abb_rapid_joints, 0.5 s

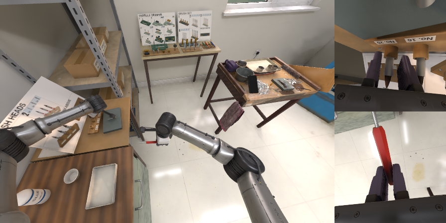R joints 61 5 -76 90 71 -91 -31, 437 107 849, -14 18 -97, 93 37 -7, 13. L joints 65 65 -83 89 42 -87 111, 527 566 851, 11 63 -77, -99 17 0, 30. Torso joints 294. Base. Camera 231 17 1433, 57 13 -81, 23 -97 0
T_ROB_R: MoveAbsJ [61.4,4.9,-76.4,90.0,71.0,-90.9,-31.1], vmax, fine, tool0;
T_ROB_R: g_MoveTo 12.6;
T_ROB_L: MoveAbsJ [65.2,64.9,-82.8,88.7,41.9,-87.2,111.2], vmax, fine, tool0;
T_ROB_L: g_MoveTo 30.3;
Set_torso [293.7];
Set_base [0.0,0.0,0.0];

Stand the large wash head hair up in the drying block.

T_ROB_R: g_MoveTo 0.3;
T_ROB_L: MoveAbsJ [67.2,65.7,-80.7,93.8,44.0,-92.7,112.2], vmax, fine, tool0;
Set_base [-0.1,0.2,0.0];
